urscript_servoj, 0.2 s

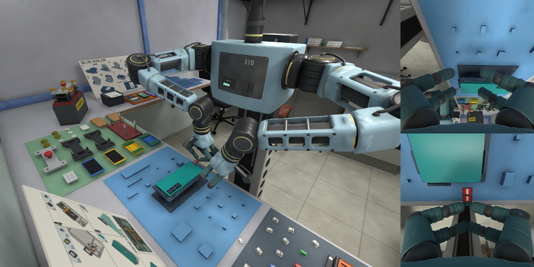R joints 87 21 -110 121 -100 74 11, 294 -23 43, -5 -1 -100, 0 -100 1, 7, tips 19 -12 109, 19 12 109, -19 7 108, -19 -6 108. L joints 88 56 -108 125 -93 52 67, 367 90 72, -1 -41 -91, 100 0 -1, 36, tips 19 26 110, 19 -26 111, -19 -26 110, -19 26 111. Torso joints 711. Base. Camera 725 354 506, -64 -57 -52, -67 74 0
servoj([1.5263, 0.3736, -1.9115, 2.1084, -1.7453, 1.2900, 0.1863]) # right
rq_move(238) # right
set_thumb([0.019, -0.012, 0.109]) # right
set_index([0.019, 0.012, 0.109]) # right
set_middle([-0.019, 0.007, 0.108]) # right
set_ring([-0.019, -0.006, 0.108]) # right
servoj([1.5417, 0.9705, -1.8926, 2.1836, -1.6153, 0.9084, 1.1710]) # left
rq_move(173) # left
set_thumb([0.019, 0.026, 0.110]) # left
set_index([0.019, -0.026, 0.111]) # left
set_middle([-0.019, -0.026, 0.110]) # left
set_ring([-0.019, 0.026, 0.111]) # left
set_torso([0.711])
set_base([0.000, 0.000, 0.0000])

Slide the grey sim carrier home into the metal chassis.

servoj([1.5265, 0.3734, -1.9112, 2.0979, -1.7420, 1.2909, 0.1752]) # right
rq_move(255) # right
set_thumb([0.019, -0.009, 0.107]) # right
set_index([0.019, 0.007, 0.106]) # right
set_middle([-0.019, 0.005, 0.106]) # right
set_ring([-0.019, -0.004, 0.106]) # right
servoj([1.5415, 0.9726, -1.8932, 2.1856, -1.6168, 0.9080, 1.1703]) # left
set_thumb([0.019, 0.026, 0.111]) # left
set_index([0.019, -0.027, 0.110]) # left
set_middle([-0.019, -0.027, 0.110]) # left
set_ring([-0.019, 0.027, 0.110]) # left
set_base([0.000, 0.000, -0.0004])
